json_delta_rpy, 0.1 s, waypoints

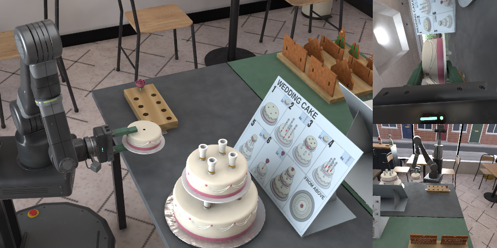R 392 -131 908, 95 31 -1, -1 0 -100, 48. Base. Camera 465 -1424 1913, 6 80 -60, 100 -7 0

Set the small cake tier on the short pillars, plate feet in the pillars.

{"arm": {"position": {"x": 1.0, "y": -0.5, "z": 8.1}, "rotation": {"roll": -0.4, "pitch": -0.2, "yaw": 0.0}, "grip": 0.41}, "base": {"forward": 0.2, "left": -0.5, "turn_left": 0.0}}
